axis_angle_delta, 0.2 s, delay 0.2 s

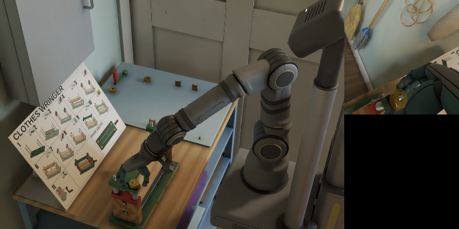R 373 267 185, -1 -1 -100, 92 40 -2, 37, tips 13 14 104, 18 64 105, 3 64 105. Base. Camera -86 1102 1249, 29 -70 -65, -93 -37 -1

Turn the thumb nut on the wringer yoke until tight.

position: 0.3 0.1 0.2; rotation: 0.02 -0.01 1.00 39.9; gripper: 3.7; thumb: 0.0 0.0 0.0; index: 0.0 0.0 0.0; middle: 0.0 0.0 0.0
base: 0.0 0.0 0.0
